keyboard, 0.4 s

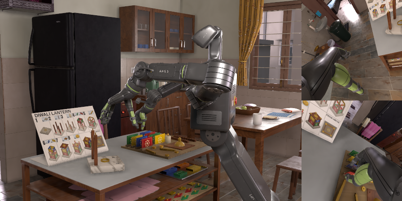R -61 414 2015, -4 100 -3, -62 0 78, 14, tips 15 27 124, 15 68 126, 6 43 74, -10 40 66, -22 39 60. L -116 248 1308, 0 100 1, 94 1 -33, 96, tips 15 12 123, 21 -106 124, 4 -106 125, -13 -107 122, -28 -104 102. Base. Camera 574, 0 12 99, 100 -1 0

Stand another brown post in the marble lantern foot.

R> d62 f21 w99 e21
